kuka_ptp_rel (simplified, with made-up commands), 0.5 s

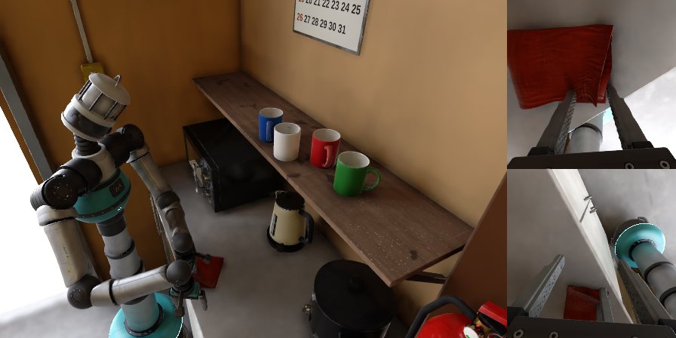R joints 34 33 -32 90 54 -100 -72, 420 -180 76, -2 16 -99, -98 -20 -1, 80. L joints 30 -3 -51 81 16 -108 -120, 353 -37 16, 1 12 -99, 15 -98 -12, 46. Torso joints 411. Camera 790 -709 1055, -23 79 -57, 96 29 0

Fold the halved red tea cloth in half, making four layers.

R: PTP_REL {A1 0.02, A2 -0.01, A3 0.00, A4 -0.05, A5 0.01, A6 0.01, A7 -0.03}
L: PTP_REL {A1 2.11, A2 -2.71, A3 -1.93, A4 -4.50, A5 -1.52, A6 -2.04, A7 0.90}
L: GRIP(46.0)
